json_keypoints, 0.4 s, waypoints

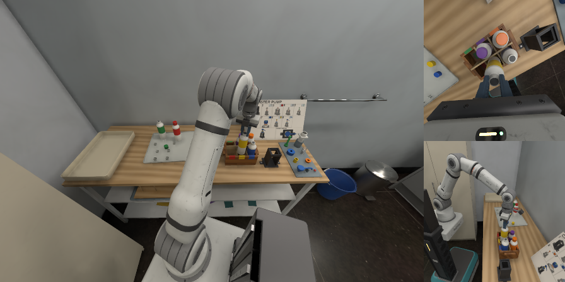R -40 -565 240, 0 0 -100, -99 16 0, 21. Base. Head -72 43. Camera -51 71 750, 22 -70 -68, -95 -31 0
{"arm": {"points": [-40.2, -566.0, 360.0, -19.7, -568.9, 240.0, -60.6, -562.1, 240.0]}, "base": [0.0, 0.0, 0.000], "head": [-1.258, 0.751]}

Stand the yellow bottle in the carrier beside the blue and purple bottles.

{"arm": {"points": [-40.3, -566.3, 292.1, -30.4, -567.4, 172.1, -50.2, -564.2, 172.1]}, "base": [0.1, 0.0, 0.000]}
